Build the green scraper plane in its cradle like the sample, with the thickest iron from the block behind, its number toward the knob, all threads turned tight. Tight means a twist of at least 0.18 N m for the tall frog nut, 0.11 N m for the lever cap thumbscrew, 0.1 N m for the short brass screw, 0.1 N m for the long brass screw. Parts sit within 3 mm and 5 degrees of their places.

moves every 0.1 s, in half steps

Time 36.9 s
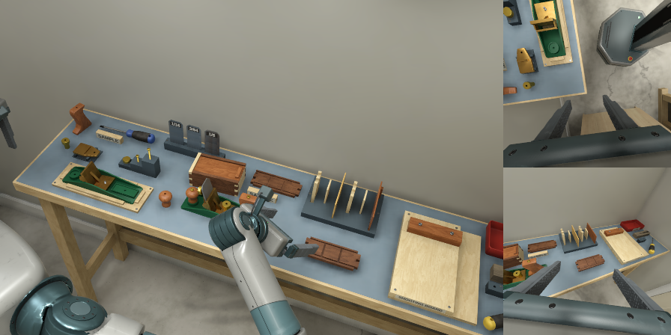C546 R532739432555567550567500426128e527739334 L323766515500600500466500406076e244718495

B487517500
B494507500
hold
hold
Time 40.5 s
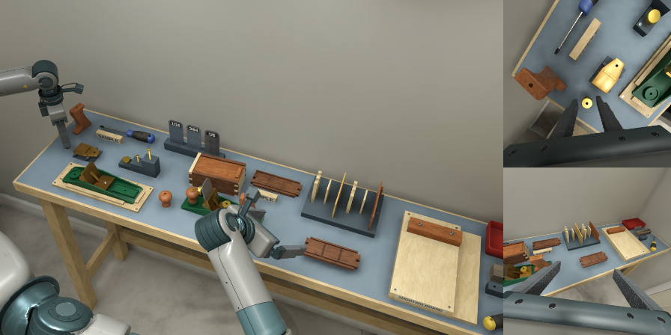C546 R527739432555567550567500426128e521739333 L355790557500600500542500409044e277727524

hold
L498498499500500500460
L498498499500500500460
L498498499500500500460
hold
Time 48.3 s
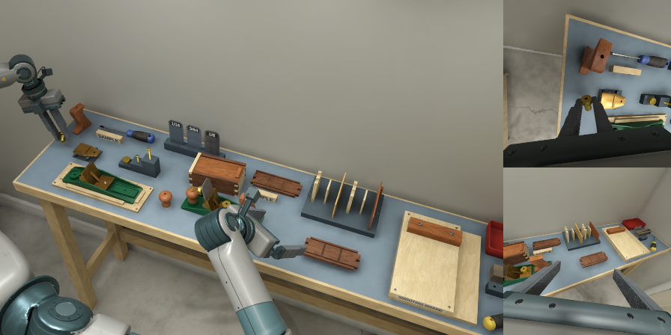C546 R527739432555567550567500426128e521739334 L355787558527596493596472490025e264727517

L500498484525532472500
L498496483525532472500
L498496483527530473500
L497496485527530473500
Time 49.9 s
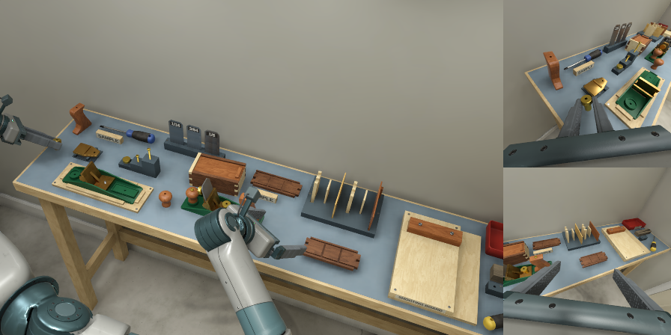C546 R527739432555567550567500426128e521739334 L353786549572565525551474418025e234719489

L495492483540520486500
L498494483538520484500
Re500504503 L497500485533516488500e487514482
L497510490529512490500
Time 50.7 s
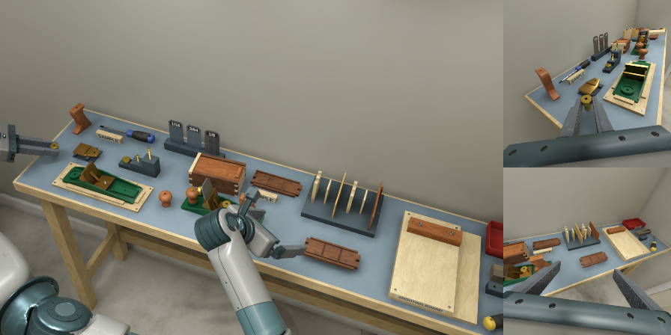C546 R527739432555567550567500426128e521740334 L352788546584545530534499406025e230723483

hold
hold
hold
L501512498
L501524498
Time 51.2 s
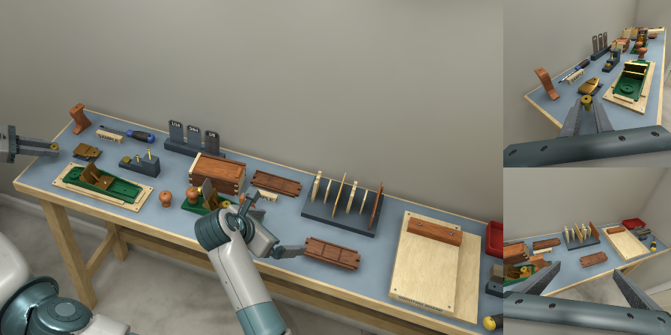C546 R527739432555567550567500426128e521740334 L352788545584545530534500406025e230723483

L501524498
hold
hold
hold
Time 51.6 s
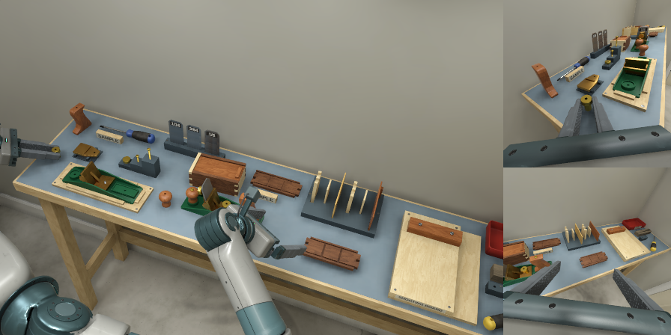C546 R527739432555567550567500426128e521740334 L353792546584545530534500406025e231725484

L500498497
hold
L500500497
L500504497
L500508497
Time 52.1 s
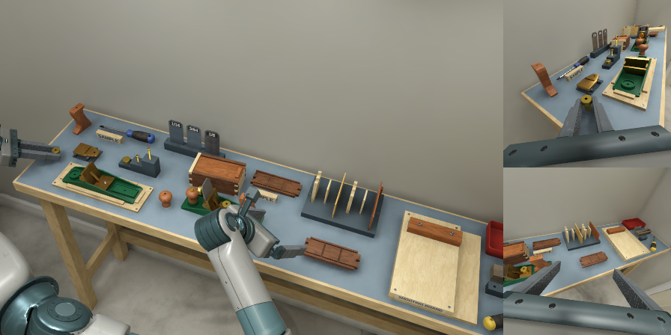C546 R527739432555567550567500426128e521740334 L353792545584545530534500406025e231725484

L501508498
hold
L500498497
hold
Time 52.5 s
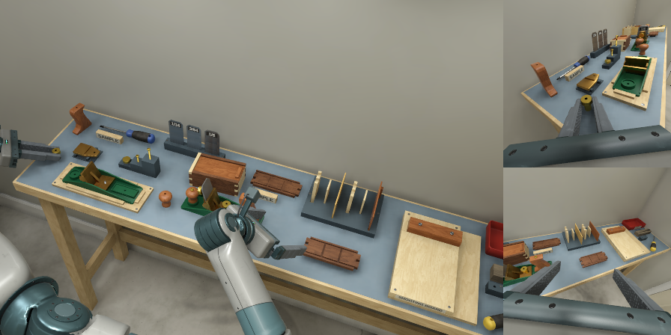C546 R527739432555567550567500426128e521740334 L353793545584544530534500406025e231726484

hold
hold
hold
hold
L498498499500500500512
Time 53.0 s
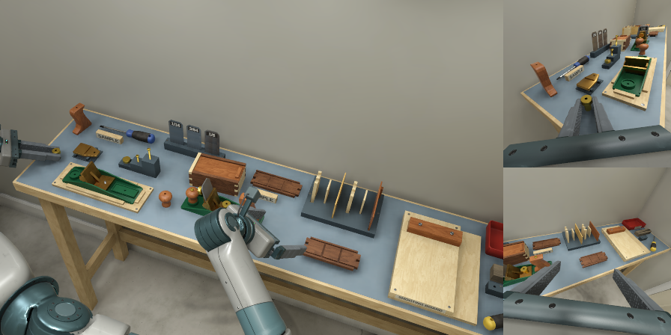C546 R527739432555567550567500426128e521740334 L353793545584545530534500406030e231726484

hold
hold
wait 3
L501474498
L501452498
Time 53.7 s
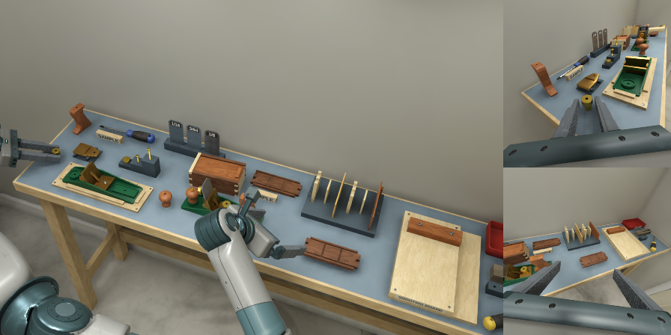C546 R527739432555567550567500426128e521740334 L353793546584545530534500406037e231725484

L500436497
L501440496499500504500e496470492
Re500498500 L502452494498502512500e500468500
L502462497496502517500e503474505
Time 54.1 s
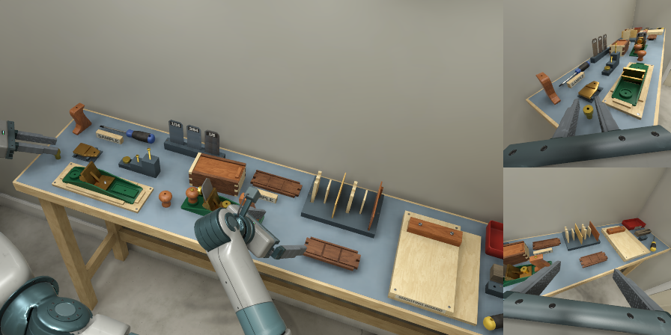C546 R527739432555567550567500426128e521739334 L353783545583547530533500406037e230720483

L501472498494502523500e508478512
L500480500492502532500
L500488500490502538507
L497492500491504544500
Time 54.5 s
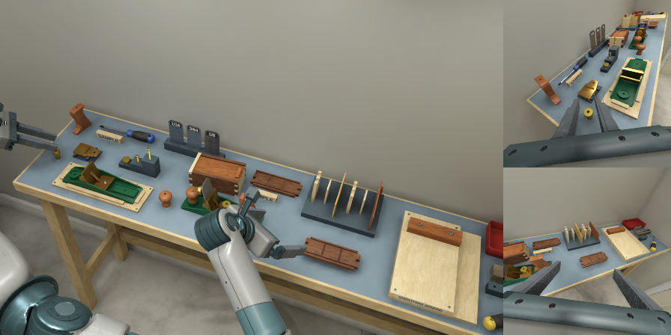C546 R527739432555567550567500426128e521739334 L353779545577558526531501405037e231717485

L497492500489504545500
L496492502489504545500
L496492499488504547500
L497490498488506547500
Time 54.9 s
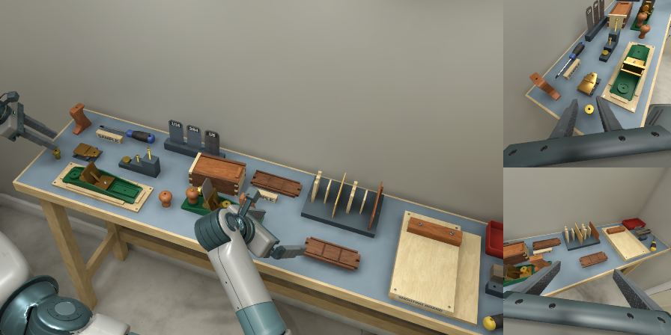C546 R527739432555567550567500426128e521739334 L353779545560577521529503404044e238720494

L495490496488506547500
L495490496487506546500e577528577
L495490496487506546500
L494488495487506546500
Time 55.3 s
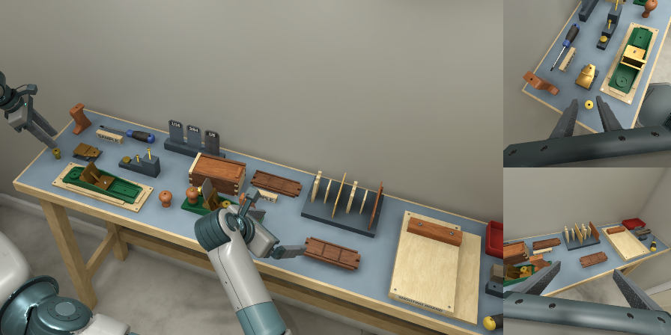C546 R527739432555567550567500426128e521739334 L352777545536592512524503403044e249724506

L494486495487506546500
L494486495487508546500
L494494495486508543500
L495512496488506537500
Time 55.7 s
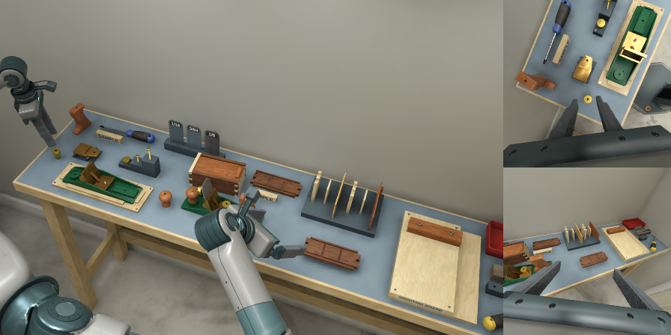C546 R527739432555567550567500426128e521739334 L352776545513599504519501402044e264726517

L497524498492504527500
L497522498496502517500
hold
hold
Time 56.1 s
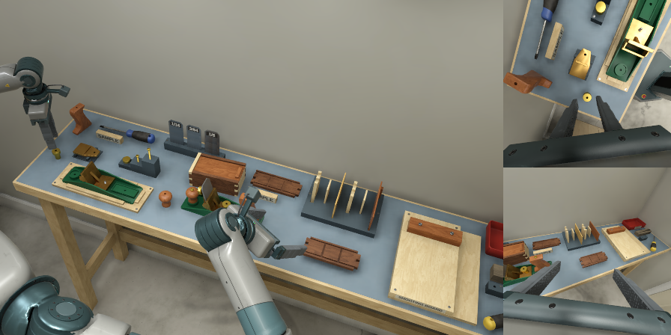C546 R527739432555567550567500426128e521739334 L351779545500600500517500402044e271727521

L500500497500500500500
hold
L498500499
L498518499
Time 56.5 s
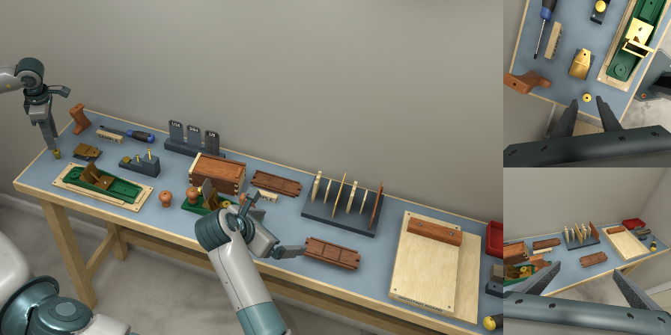C546 R527739432555567550567500426128e521739334 L351779545500600500517500402044e271727521

L497540498
L497552498
L498548499
L498538499
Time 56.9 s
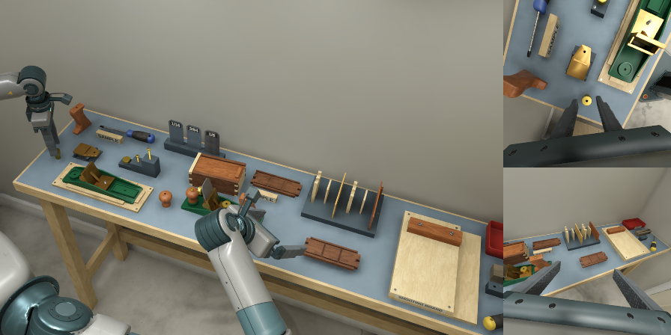C546 R527739432555567550567500426128e521739334 L351786545500600500517500402044e270730520

L498530499
L498520499
hold
hold
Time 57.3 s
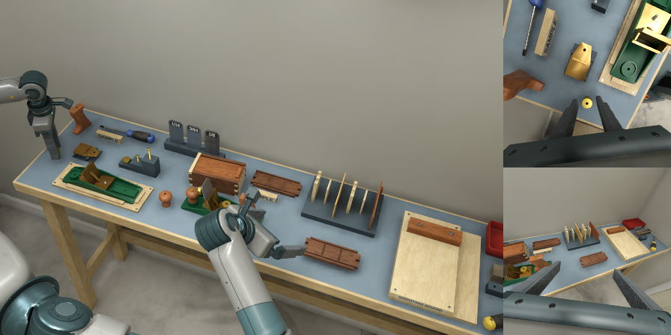C546 R527739432555567550567500426128e521739334 L351790545500600500518500402044e270731520

L500500497500500500460
L500500497500500500460
L498500499500500500460
L498498499500500500490
L498498499500500500490
L498498499500500500490
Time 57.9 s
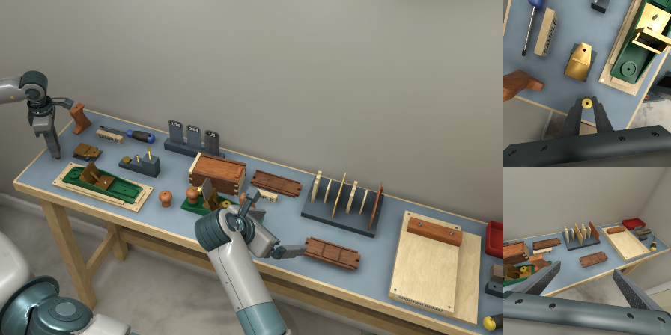C546 R527739432555567550567500426128e521739334 L351790545500600500518500402025e270731520

hold
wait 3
L502460497
L508420493e512470510
L522386482
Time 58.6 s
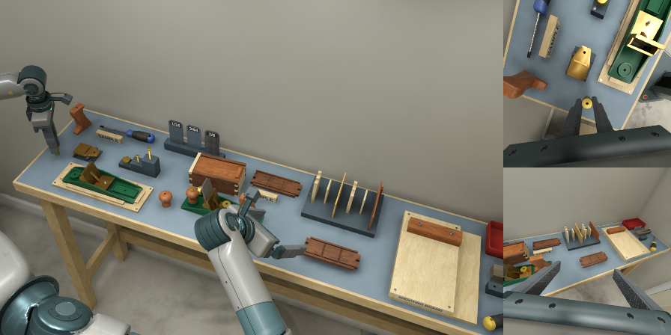C546 R527739432555567550567500426128e521739334 L352784544500600500518500402025e270729521

L537378470
L563396453
L586422438e584466539
Re500500503 L603456426e594466539
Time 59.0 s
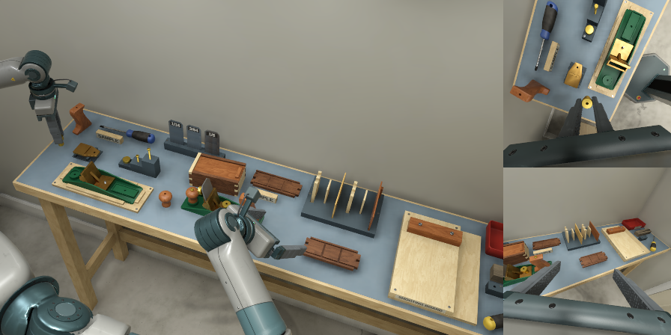C546 R527739432555567550567500426128e521739334 L360769538500600500518500402025e279723525

L613478419e605472538
L616492416e611480535
L617496414e614470530
L616504416e618474525
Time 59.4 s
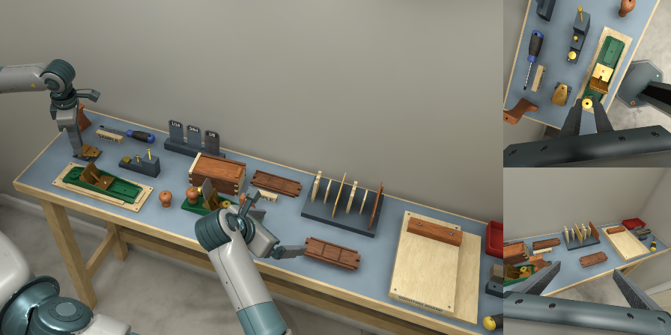C546 R527739432555567550567500426128e521739334 L379766525500600500517500402025e297719531

Re501506506 L613512419e621482522
L592532433
L566548450
L537542470
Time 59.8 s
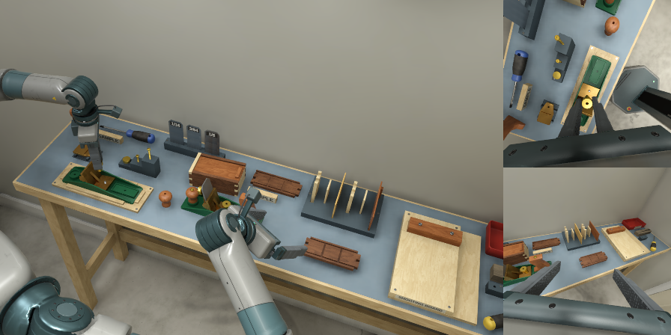C546 R528739432555567550567500426128e521739334 L396772513499600500518500402025e314717533

hold
hold
hold
hold
hold
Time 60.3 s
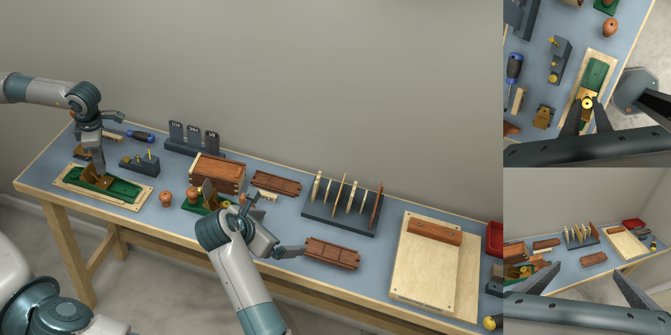C546 R527739432555567550567500426128e521739334 L397774512500600500518500402025e316719534

hold
L497498500
L496498502
hold
hold
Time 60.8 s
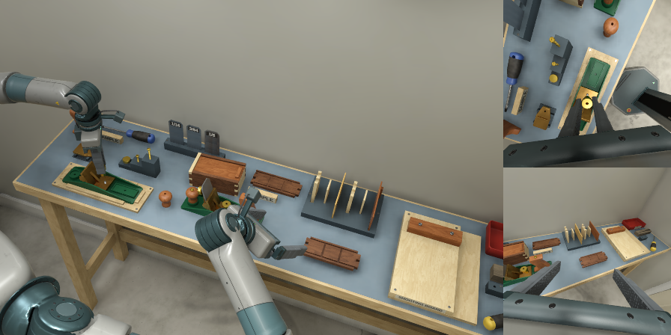C546 R527739432555567550567500426128e521739334 L397774512500600500518500402025e316719534

L496498499
hold
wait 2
L498514499
L500530497
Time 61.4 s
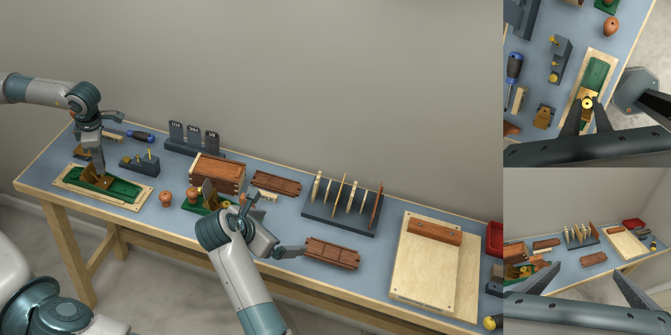C546 R527739432555567550567500426128e521739334 L397775512500600500518500402025e315720533

L500540497
L500538497
L500530497
L498522499
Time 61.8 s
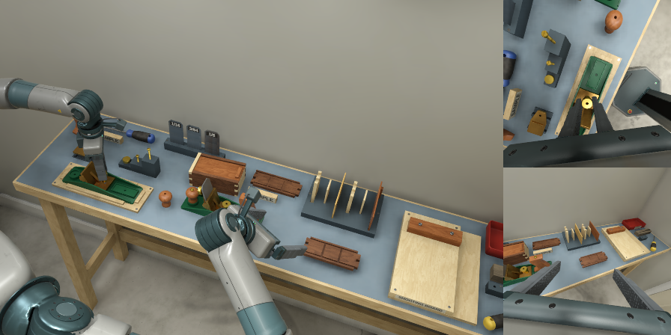C546 R527739432555567550567500426128e521739334 L397781512500600500517500402025e316723534

hold
L498504499
hold
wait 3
L498504499
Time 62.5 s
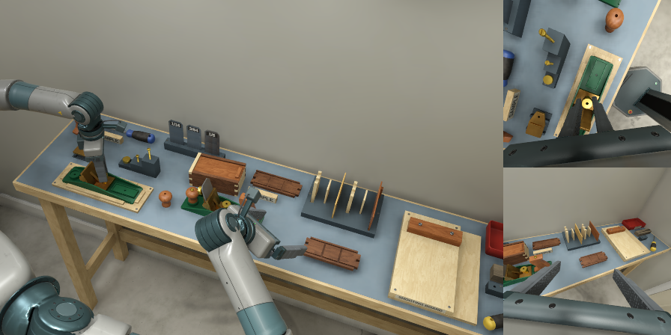C546 R527739432555567550567500426128e521739334 L397782512500600500518500402025e316724533

L498508499
hold
L497504500
hold
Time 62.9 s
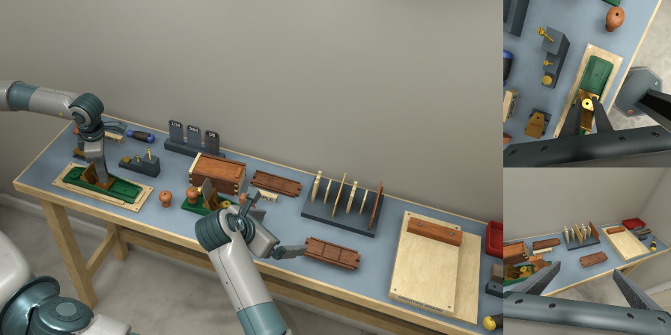C546 R527739432555567550567500426128e521739334 L397783512500600500518500402025e316725533

hold
L497500500500542500500
L497500500500584500500
L497500500501618498500e497498500
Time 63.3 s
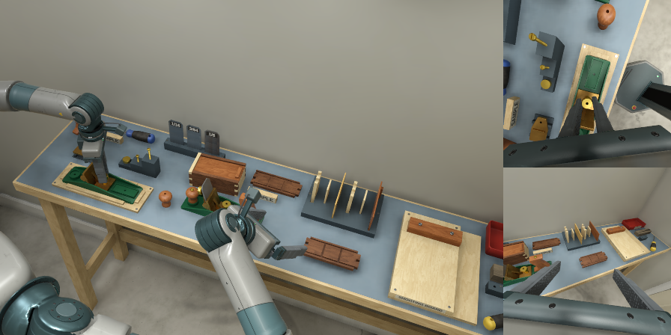C546 R527739432555567550567500426128e521739334 L397783512500600500500500400025e315725533

L497500500501630498500
L497500500501632498500
L497500500502634501500
L497500500502634501500
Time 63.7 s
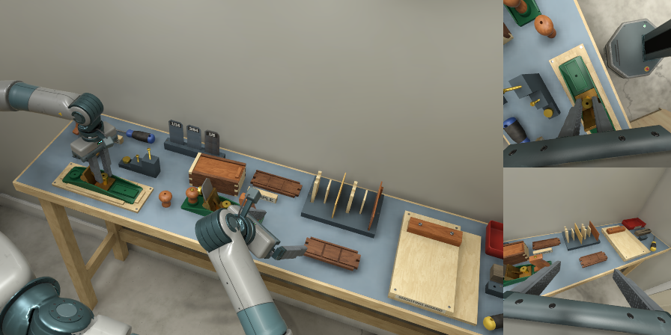C546 R528739432555567550567500426128e521740334 L397783512500600500433500426025e315725533

L497500500502634501500e502498501
Re500500500 L497500500501634498500
L497500500500634500500
L497500500500634500500
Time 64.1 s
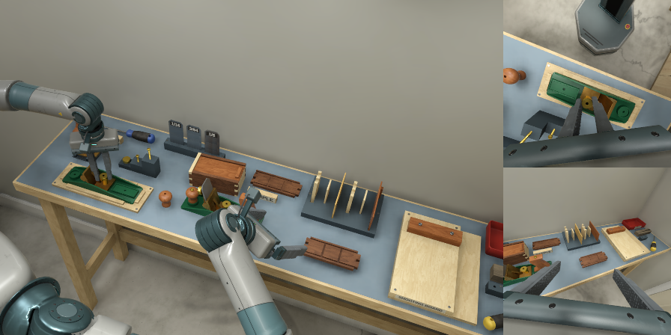C546 R528739432555567550567500426128e521740334 L397783512500600500400500492025e315724533

L497500500501634498500
L497500500501636498500
L497500500501636498500
L497500500501634498500
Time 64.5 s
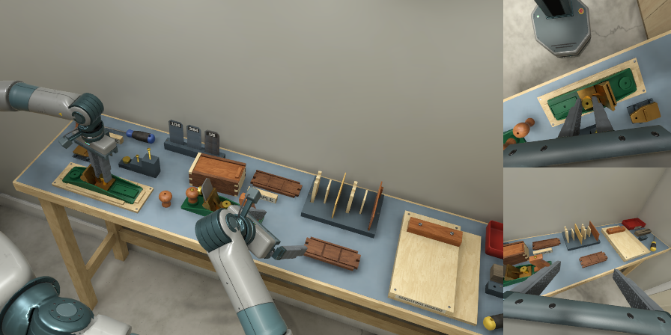C546 R528739432555567550567500426128e521740334 L397784512500600500423500563025e315725533

L498500499500628500500
L498500499500592500500
L498500499500552500500
hold
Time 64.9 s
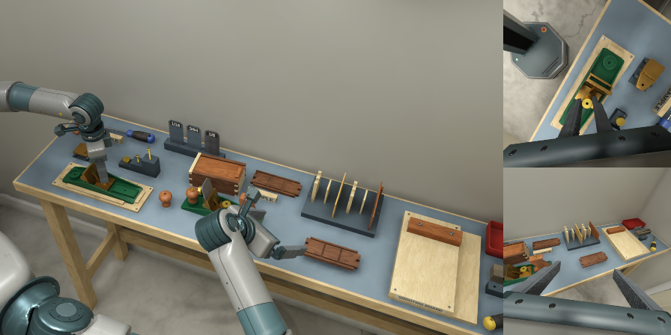C546 R527739432555567550567500426128e521740334 L397784512500600500469500595025e315726533

hold
hold
hold
L497500500500454500510e503494500
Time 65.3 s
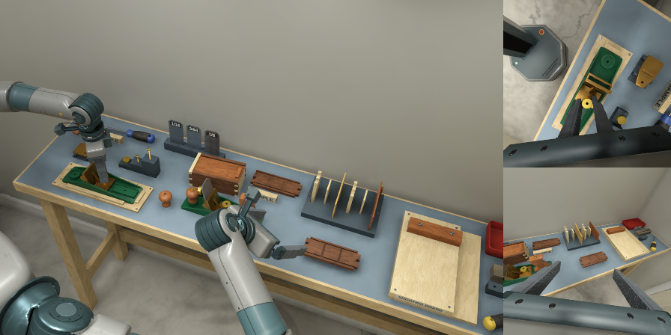C546 R527739432555567550567500426128e521740334 L397784512500600500471500596025e315726533

L497498500500408500500
L497498500500372500500
L497498498500358500500
L497498498500354500500
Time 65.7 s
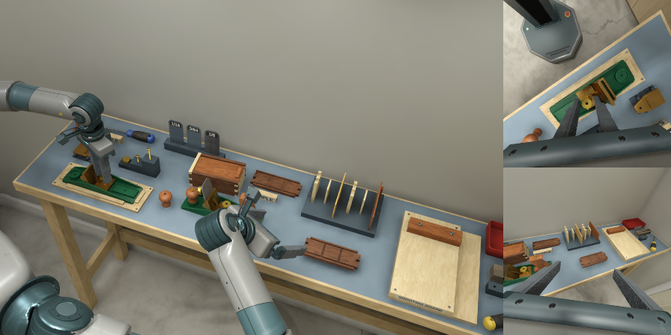C546 R527739432555567550567500426128e521739334 L397784512500600500430500571035e315725533

L498498499500352500500e499498502
Re501504506 L498498499500352500500
L498498499500352500500
L498498499500354500500
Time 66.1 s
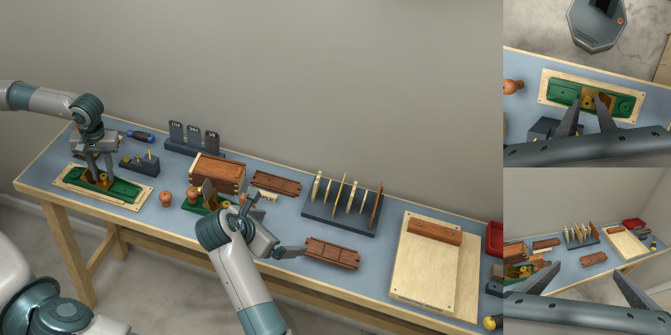C546 R528739432555567550567500426128e521740334 L397783512500600500401500486035e316724533

L498500499500354500500
L498500499500354500500
L498498499500352497500
L498498499501352498500
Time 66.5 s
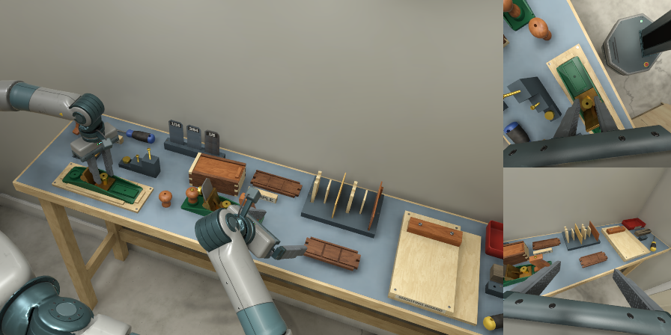C546 R527739432555567550567500426128e521739334 L397784512500600500443500418035e316725533

L497498500501352498500e500498500
L497498500500352500500
L498498499498352499500
L498498499498352499500
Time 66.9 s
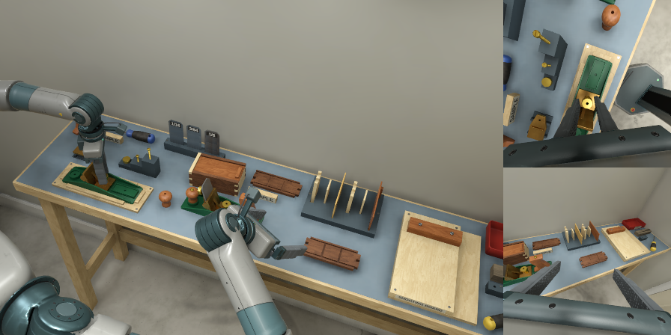C546 R527739432555567550567500426128e521739334 L397784512500600500523500403035e315725533

L497498498498354499500
L496498499500354500500e503500500
L498500499500354500500
L498500499500352500500
